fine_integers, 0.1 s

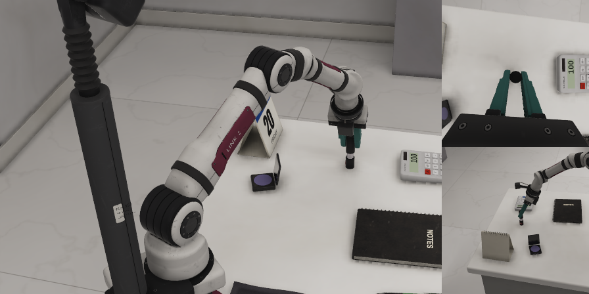R 269 -543 70, 32 -31 -90, -70 -72 0, 20. Camera -878 290 1053, 75 -33 -57, -45 -89 -8
26854,-54302,6956,26930,-10918,6276,2008

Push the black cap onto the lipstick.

26851,-54302,6724,26929,-10916,6273,31
